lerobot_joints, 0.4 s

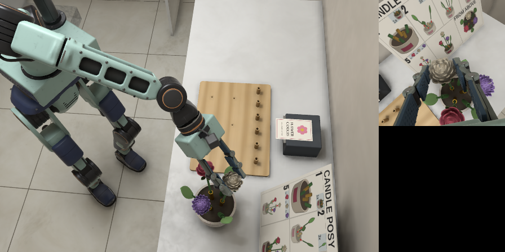R joints 29 45 48 94 99 -32 62, 737 24 263, 64 -4 -77, 0 -100 6, 48. Torso joints 420. Camera 916 -268 1162, -35 34 -87, 78 62 -7
{"j1.pos": 28.8, "j2.pos": 44.6, "j3.pos": 47.9, "j4.pos": 93.8, "j5.pos": 98.6, "j6.pos": -32.1, "j7.pos": 62.0, "grip.pos": 34, "t1.pos": 420.2}

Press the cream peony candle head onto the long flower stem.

{"j1.pos": 28.3, "j2.pos": 45.1, "j3.pos": 46.7, "j4.pos": 94.5, "j5.pos": 96.7, "j6.pos": -31.3, "j7.pos": 64.0, "grip.pos": 28, "t1.pos": 420.2}
